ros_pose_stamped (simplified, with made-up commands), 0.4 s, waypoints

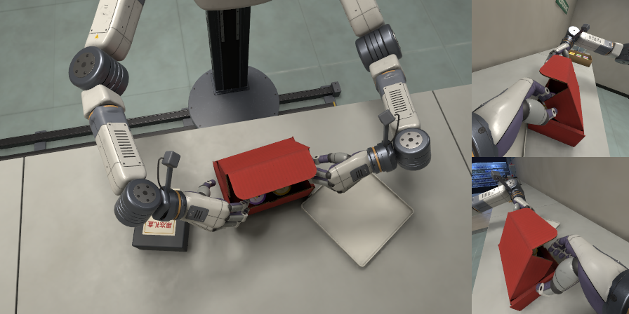R 663 -123 126, -45 45 -77, 68 73 4, 74, tips 15 0 124, 21 89 126, 4 89 126, -13 88 122, -27 90 109. L 624 77 121, -51 -59 -62, -67 73 -14, 0, tips 15 -40 124, 24 -54 125, 7 -55 127, -10 -43 56, -22 -42 51. Base. Camera 873 -140 883, -36 6 -93, 18 98 -1
right_pose: {position: {x: 0.6634, y: -0.1227, z: 0.1255}, orientation: {x: -0.337, y: -0.879, z: -0.139, w: 0.306}}
right_gripper: {position: 0.0741}
right_thumb: {thumb_x: 0.0152, thumb_y: 0.0001, thumb_z: 0.1240}
right_index: {index_x: 0.0214, index_y: 0.0894, index_z: 0.1255}
right_middle: {middle_x: 0.0037, middle_y: 0.0890, middle_z: 0.1255}
right_ring: {ring_x: -0.0127, ring_y: 0.0881, ring_z: 0.1219}
right_little: {little_x: -0.0272, little_y: 0.0902, little_z: 0.1088}
left_pose: {position: {x: 0.6237, y: 0.0774, z: 0.1208}, orientation: {x: 0.298, y: -0.850, z: 0.215, w: 0.378}}
left_gripper: {position: 0.0000}
left_thumb: {thumb_x: 0.0153, thumb_y: -0.0398, thumb_z: 0.1239}
left_index: {index_x: 0.0241, index_y: -0.0539, index_z: 0.1250}
left_middle: {middle_x: 0.0070, middle_y: -0.0552, middle_z: 0.1274}
left_ring: {ring_x: -0.0105, ring_y: -0.0432, ring_z: 0.0555}
left_little: {little_x: -0.0221, little_y: -0.0420, little_z: 0.0505}
base: {forward: 0.0000, left: 0.0000, turn_left: 0.000}

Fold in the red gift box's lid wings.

right_pose: {position: {x: 0.6689, y: -0.1514, z: 0.1527}, orientation: {x: -0.448, y: -0.859, z: -0.140, w: 0.202}}
right_gripper: {position: 0.0728}
right_thumb: {thumb_x: 0.0153, thumb_y: 0.0030, thumb_z: 0.1246}
right_index: {index_x: 0.0214, index_y: 0.0898, index_z: 0.1254}
right_middle: {middle_x: 0.0037, middle_y: 0.0900, middle_z: 0.1256}
right_ring: {ring_x: -0.0126, ring_y: 0.0910, ring_z: 0.1212}
right_little: {little_x: -0.0275, little_y: 0.0919, little_z: 0.1081}
left_pose: {position: {x: 0.6237, y: 0.0774, z: 0.1186}, orientation: {x: 0.302, y: -0.849, z: 0.215, w: 0.377}}
left_thumb: {thumb_x: 0.0181, thumb_y: -0.0513, thumb_z: 0.1200}
left_index: {index_x: 0.0220, index_y: -0.0473, index_z: 0.1226}
left_middle: {middle_x: 0.0052, middle_y: -0.0449, middle_z: 0.1217}
left_ring: {ring_x: -0.0103, ring_y: -0.0427, ring_z: 0.0558}
left_little: {little_x: -0.0215, little_y: -0.0415, little_z: 0.0514}
